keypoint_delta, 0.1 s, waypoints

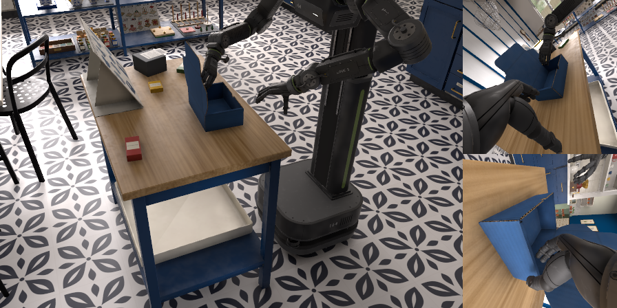R -117 796 1570, -61 77 -20, 30 0 -95, 36, tips 13 15 105, 18 64 105, 4 63 105, -11 64 102, -23 65 91. L 147 734 1300, -21 97 10, 84 23 -50, 81, tips 13 10 103, 18 -89 104, 3 -89 105, -11 -90 102, -24 -88 86. Base. Camera 1651, 0 59 81, 100 0 0

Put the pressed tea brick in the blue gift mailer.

R498457500514514555495501485t500482500i500518500m500518500r500518500l500516498 L500500500499500499500500501t500500500i500501500m500501500r500501500l500500500 B500500500
